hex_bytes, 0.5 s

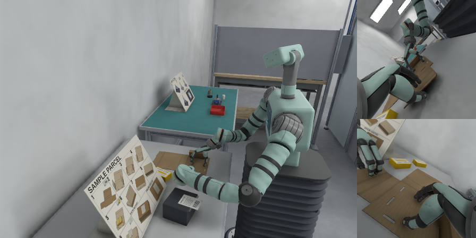R 130 771 1210, -13 94 -32, -97 -6 23, 50, tips 13 8 104, 18 71 105, 3 70 105. L 81 768 1062, 9 93 37, -21 38 -90, 20, tips 12 -23 105, 18 -56 105, 3 -56 105. Base. Camera 787, 1 38 92, 100 -2 0

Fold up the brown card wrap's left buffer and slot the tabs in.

8008008008008008005817FD80880D80080080080780D7FC7FC7927C16F9801800DC580080080080086880180086E802800800800
